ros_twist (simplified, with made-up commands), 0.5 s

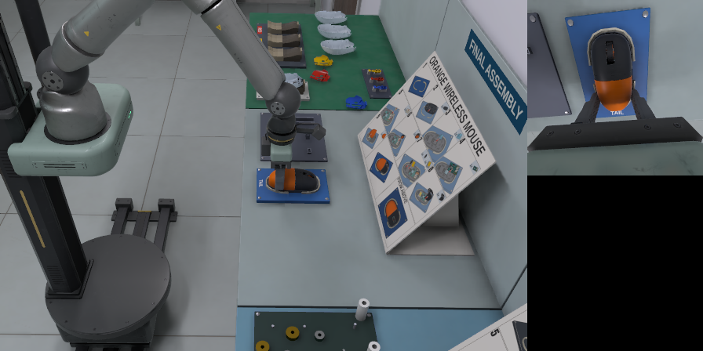R 554 -127 834, 1 0 -100, -1 -100 0, 53. Base. Camera 494 -1045 1648, 2 75 -66, 100 0 2

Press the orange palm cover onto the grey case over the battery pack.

twist: {linear: {x: 0.000, y: 0.000, z: -0.016}, angular: {x: 0.00, y: 0.00, z: 0.00}}
gripper: {position: 0.047}
cmd_vel: {linear: {x: 0.000, y: 0.000}, angular: {z: 0.000}}
